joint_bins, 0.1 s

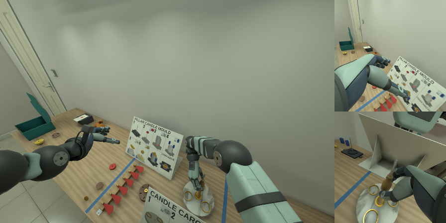R joints 107 -11 7 61 -6 -93 -124, 448 -137 154, -22 -48 -85, -90 43 0, 34, tips 13 16 104, 20 62 105, 6 63 105, -8 34 55. L joints 168 69 52 144 72 17 50, 453 252 440, 63 -55 -55, -66 -75 0, 81, tips 13 10 103, 18 -89 104, 3 -89 105, -11 -90 102. Torso joints 789. Base. Camera 144 9 746, 86 7 -51, 8 -100 0

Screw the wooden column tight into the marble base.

128 128 128 128 128 128 128 83 128 129 128 128 126 128 128 126 128 128 128 128 128 128 128 128 128 128 128 255 128 128 128 128 128 128 128 128 128 128 128 128 128 128 128 128
